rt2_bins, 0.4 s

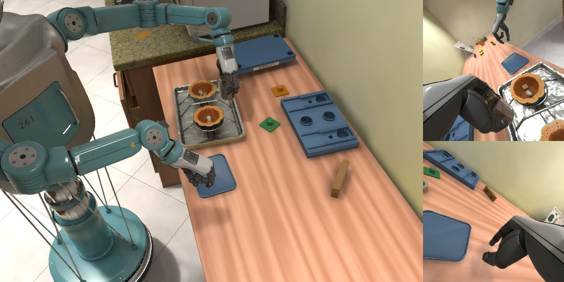R 594 100 102, 0 0 -100, 94 34 0, 9, tips 15 30 125, 15 64 126, 6 43 74. L 465 466 128, -3 -4 -100, -79 61 0, 41, tips 16 -16 124, 21 -72 125, 3 -73 125. Base. Camera 1030 -410 969, -41 55 -72, 85 52 -9

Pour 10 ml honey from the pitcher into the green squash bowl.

0 128 128 128 128 128 128 230 128 128 128 128 128 128 128 128 128 130 84 126 127 128 73 183 128 128 128 128 128 128 128 128 128 128 128 128
